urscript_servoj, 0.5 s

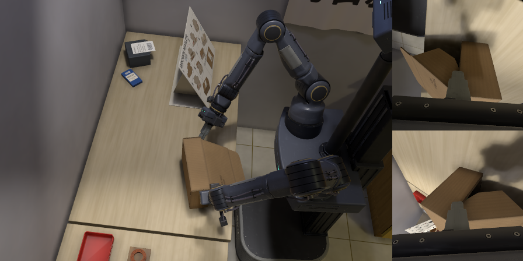R joints -13 42 -14 118 -74 -24 -30, 493 -60 134, 43 55 -72, -80 -13 -58, 0. L joints 19 34 6 106 9 39 -101, 450 206 134, 6 -47 -88, 98 18 -3, 0. Torso joints 553. Base. Camera 574 876 1485, -3 -58 -81, -100 -2 6
servoj([-0.2189, 0.7259, -0.2393, 2.0524, -1.2985, -0.4153, -0.5269]) # right
rq_move(255) # right
servoj([0.3371, 0.5857, 0.0999, 1.8533, 0.1524, 0.6890, -1.7690]) # left
rq_move(255) # left
set_torso([0.553])
set_base([0.000, 0.000, 0.0000])

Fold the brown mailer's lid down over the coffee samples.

servoj([-0.2323, 0.6827, -0.2909, 2.1490, -1.1244, -0.4381, -0.6472]) # right
rq_move(254) # right
servoj([0.2902, 0.6337, 0.1336, 1.8146, 0.1255, 0.6985, -1.7918]) # left
set_base([0.000, 0.000, 0.0002])
